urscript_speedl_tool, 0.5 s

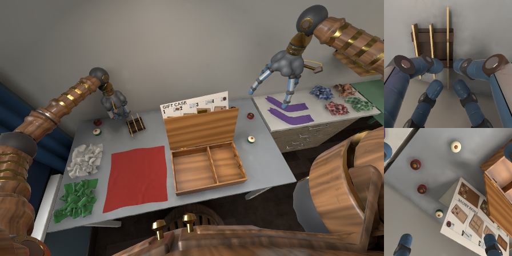R 387 495 561, 0 100 0, -98 0 -19, 195, tips 0 -110 179, 109 0 179, 0 109 179, -109 0 179. L -438 739 600, 0 100 -1, -31 -1 -95, 30, tips 0 25 179, 24 0 179, 0 -25 179, -24 0 179. Base. Camera 910, 0 83 56, 100 0 0

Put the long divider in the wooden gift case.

speedl(in_tool([0.000, 0.000, 0.000, 0.00, 0.00, 0.00]), a=5) # right
rq_move(0) # right
set_thumb([0.000, 0.000, 0.000]) # right
set_index([0.000, 0.000, 0.000]) # right
set_middle([0.000, 0.000, 0.000]) # right
set_ring([0.000, 0.000, 0.000]) # right
speedl(in_tool([-0.011, -0.011, 0.052, 0.00, 0.00, 0.00]), a=5) # left
rq_move(216) # left
set_thumb([0.000, 0.000, 0.000]) # left
set_index([0.000, 0.000, 0.000]) # left
set_middle([0.000, 0.000, 0.000]) # left
set_ring([0.000, 0.000, 0.000]) # left
set_base([0.000, 0.000, 0.000])
